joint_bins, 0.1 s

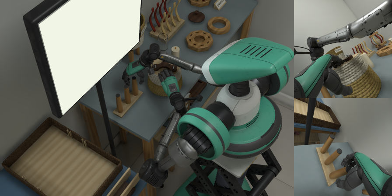R joints 49 2 -33 81 -148 79 171, 573 39 103, 0 0 -100, 70 72 0, 46, tips 15 17 124, 21 77 125, 4 78 125, -12 78 122, -28 80 110. L joints 29 32 -67 121 138 44 -102, 442 -78 115, 63 -41 -65, -59 28 -75, 78, tips 15 0 124, 21 -93 126, 4 -94 125, -13 -94 122, -28 -95 107. Torso joints 274. Base. Camera -351 832 1506, 45 -43 -78, -72 -69 -4

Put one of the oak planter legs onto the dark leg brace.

128 128 128 128 128 128 128 109 128 130 128 128 126 128 128 125 128 128 126 128 128 126 128 128 128 128 128 128 128 128 168 128 128 128 128 128 128 128 128 128 128 128 128 128 128 128 128 128 128 128
